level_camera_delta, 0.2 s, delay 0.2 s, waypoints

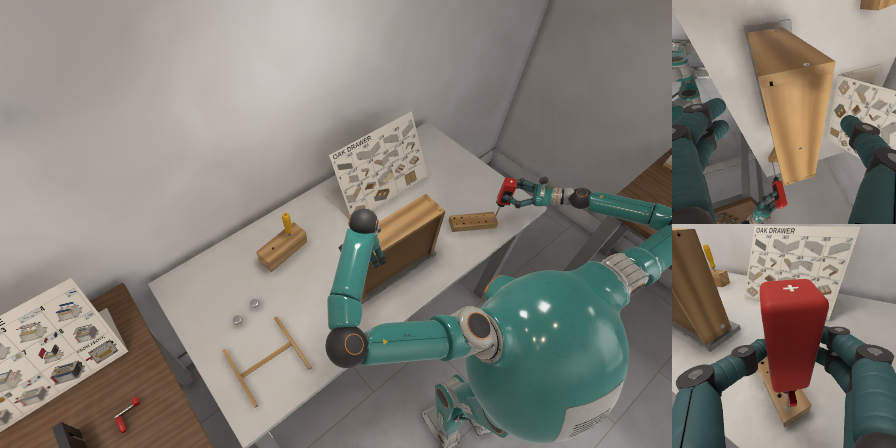R 608 1199 1031, -88 29 37, 38 -3 93, 34, tips 0 -21 142, 12 30 148, -12 30 148. L 80 1067 719, 11 93 34, -44 -26 86, 110, tips 0 64 145, 12 -63 147, -12 -63 147. Base. Camera 1403, -1 80 60, 100 2 0

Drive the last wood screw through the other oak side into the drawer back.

R501502500499500500486t500539474i500461484m500460485 L500500501499500500501t500500500i500500500m500499500 B500500500
